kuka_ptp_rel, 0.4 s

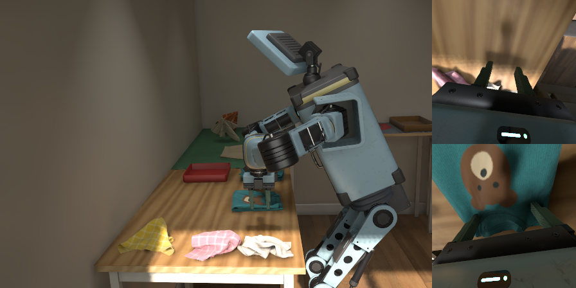R joints 88 13 -96 119 62 -91 103, 289 4 802, 0 1 -100, 6 -100 -1, 109. L joints 108 60 -105 140 72 -79 -10, 311 234 862, -1 0 -100, -100 3 1, 47. Torso joints 430. Base. Camera 253 1685 1430, 14 -97 -22, -99 -13 -6

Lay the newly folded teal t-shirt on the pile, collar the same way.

R: PTP_REL {A1 1.86, A2 2.35, A3 -1.52, A4 1.65, A5 0.80, A6 1.93, A7 -12.50}
